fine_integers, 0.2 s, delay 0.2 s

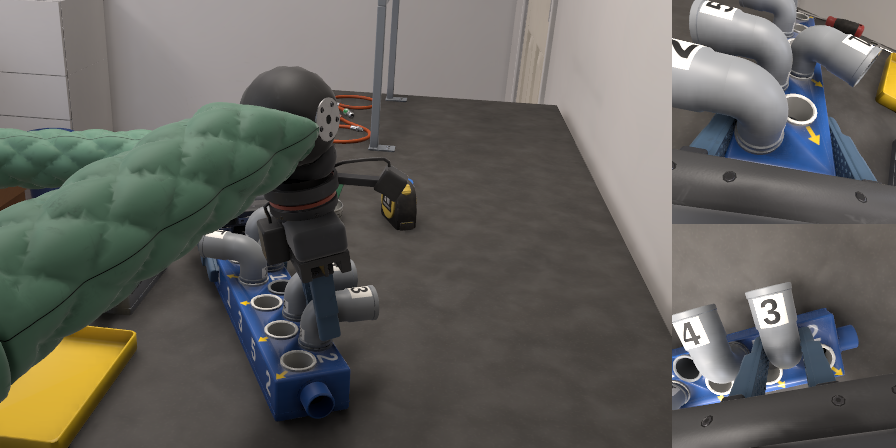R 695 -745 76, 15 -9 -98, -53 -85 0, 30. L 778 -543 33, -45 -82 -35, -87 49 0, 75. Camera 189 -1194 461, 70 60 -39, 66 -75 4
69521,-74484,7585,29604,-8531,2662,3038,77768,-54313,3296,10121,-17226,7011,7496

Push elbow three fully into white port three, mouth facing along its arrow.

69212,-74856,8038,23183,-19412,1995,0,77844,-54265,2415,10173,-17267,6998,6484
